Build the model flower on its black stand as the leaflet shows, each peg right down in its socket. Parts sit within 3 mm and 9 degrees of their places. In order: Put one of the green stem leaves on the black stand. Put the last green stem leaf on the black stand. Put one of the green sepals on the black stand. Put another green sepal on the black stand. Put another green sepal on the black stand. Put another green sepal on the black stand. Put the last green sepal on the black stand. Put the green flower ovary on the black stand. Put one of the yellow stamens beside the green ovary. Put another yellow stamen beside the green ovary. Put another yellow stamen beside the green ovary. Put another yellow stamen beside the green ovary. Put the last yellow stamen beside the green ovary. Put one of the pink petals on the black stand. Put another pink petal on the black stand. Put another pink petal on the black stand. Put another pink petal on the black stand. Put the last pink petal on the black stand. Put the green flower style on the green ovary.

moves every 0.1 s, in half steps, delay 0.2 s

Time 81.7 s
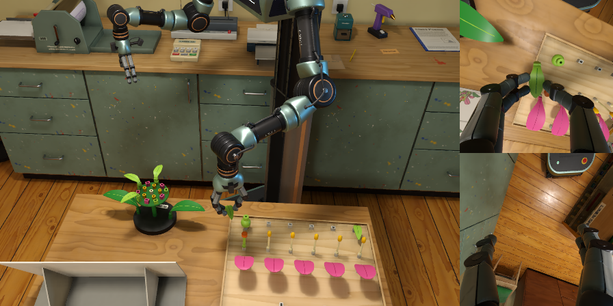C538 R394716656500600500544500410126t500425646i512574647m488574647e465671690 L496740487503600502597497523019t500519646i512482647m488483647e561665531

L367462510493486499500
L367460513492486500500
L374462514492486500500
L391468514492488500500
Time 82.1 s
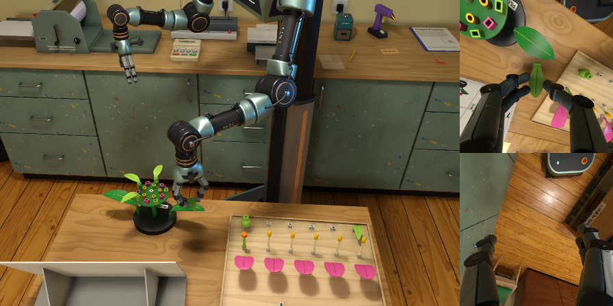C538 R394716656500600500544500410126t500425646i512574647m488574647e465671690 L467732489504600499594497533019t500519646i512482647m488483647e533667535

L413478515493490502500
L448496511
L480510506497498500500
L501512501
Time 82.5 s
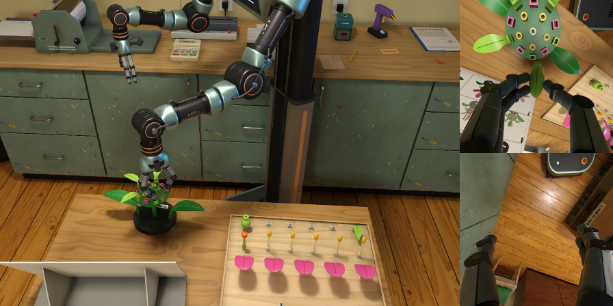C538 R394716656500600500544500410126t500425646i512574647m488574647e465671690 L444727492504600495591499541019t500519646i512482647m488483647e509658538

hold
hold
hold
hold
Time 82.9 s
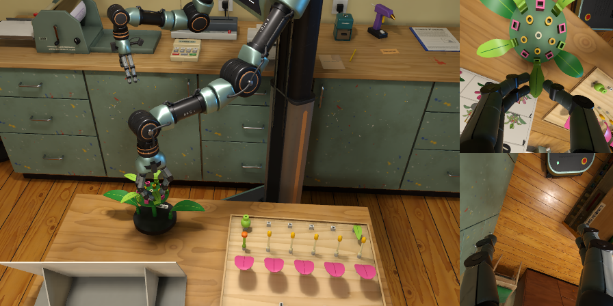C538 R394716656500600500544500410126t500425646i512574647m488574647e465671690 L444729492504600494591499541019t500519646i512482647m488483647e508657539

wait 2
L503498500
L503502500
L501504499501500499500
L503506500
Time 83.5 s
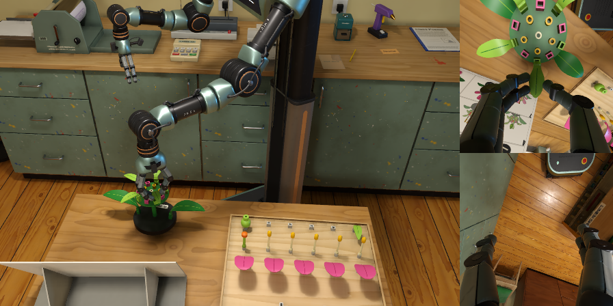C538 R394716656500600500544500410126t500425646i512574647m488574647e465671690 L444730492504600494591499541019t500519646i512482647m488483647e508657539

L501506501
L501508501
L501506501
L503508503
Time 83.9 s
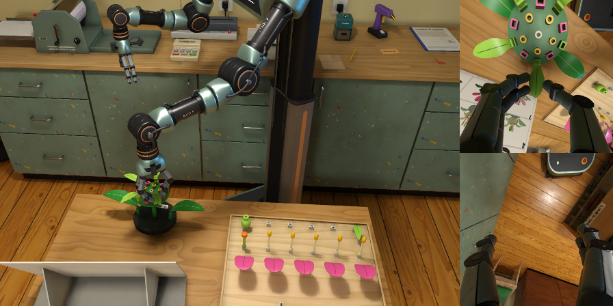C538 R394716656500600500544500410126t500425646i512574647m488574647e465671690 L444732492505600495591498541019t500519646i512482647m488483647e506656538

L503508503
L501508501
L501506501
L503504503
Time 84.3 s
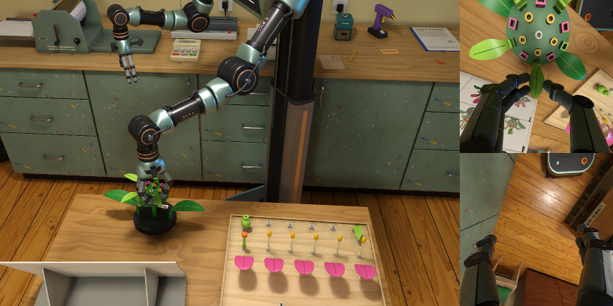C538 R394716656500600500544500410126t500425646i512574647m488574647e465671690 L444733492505600495591498541019t500519646i512482647m488483647e506656538

hold
hold
Lt500497499i500503499m500502499
Lt500501500i500501500m500501500
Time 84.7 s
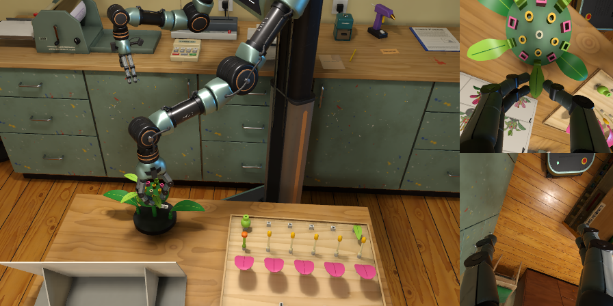C538 R394716656500600500544500410126t500425646i512574647m488574647e465671690 L444734492505600495591498541019t500519646i512482647m488483647e505655538

Lt500502500i500498500m500498500
Lt500502500i500497500m500497500
Lt500503500i500496500m500495500
Lt500505500i500494500m500494500
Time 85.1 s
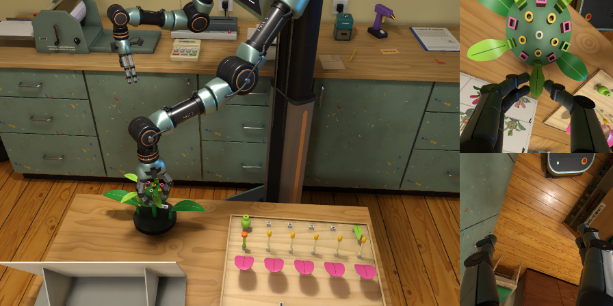C538 R394716656500600500544500410126t500425646i512574647m488574647e465671690 L444734492505600495591498541022t500521646i512481647m488482647e505655538

hold
hold
hold
Li500500499
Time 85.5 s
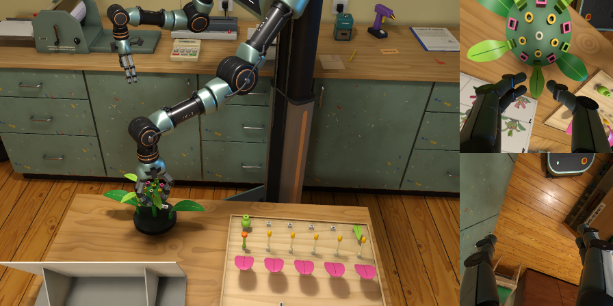C538 R394716656500600500544500410126t500425646i512574647m488574647e465671690 L444735492505600495591498541033t500526646i512475647m488476647e505655538

L503490500
L501478501
L514472500
L540472494503500500500
L572484486507504501500
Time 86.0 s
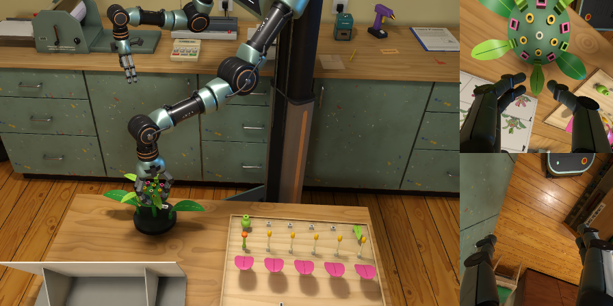C538 R394716656500600500544500410126t500425646i512574647m488574647e465671690 L444731492505600494591498541034t500526646i512475646m488475647e507657538

L604500482510508501500
L627516481510512501500
L629522485509514503500
L630526490507514501500
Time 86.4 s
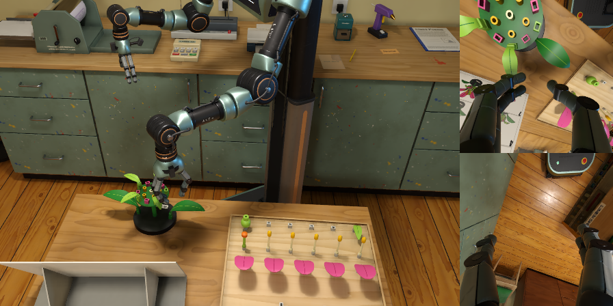C538 R394716656500600500544500410126t500425646i512574647m488574647e465671690 L464731489504600500593497536034t500526646i512475646m488475647e527665535

L627530493506514503500
L631534494504512501500
L629536494504510501500
L626534494504510501500
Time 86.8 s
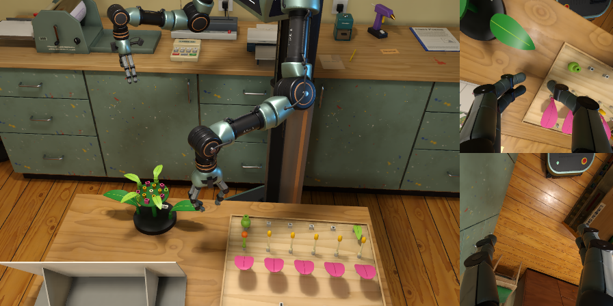C538 R394716656500600500544500410126t500425646i512574647m488574647e465671690 L488737487502600503596497528034t500526646i512475646m488475647e547666532

L629530494504512501500
L630526495503512503500
L630524498504512501500
L632522500503512500500
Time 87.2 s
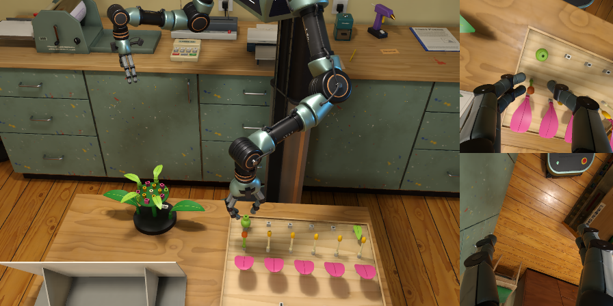C538 R394716656500600500544500410126t500425646i512574647m488574647e465671690 L518744486502600506598497519034t500526646i512475646m488475647e577657527

L629520500501514501500
L627520501501514501500
L630520501501512501500
L630520501499510501500
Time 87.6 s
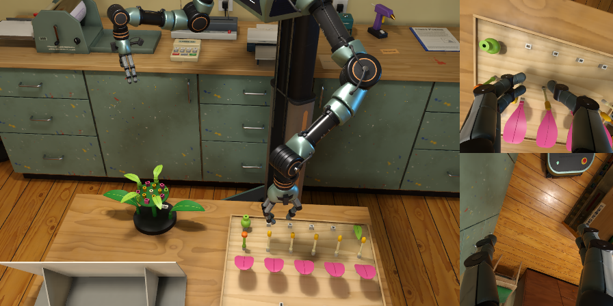C538 R394716656500600500544500410126t500425646i512574647m488574647e465671690 L545749485502600507600498509034t500526646i512475646m488475647e592643523

L630518501499510501500
L630514504499512501500
L633512507496512501500
L629510508493512502500
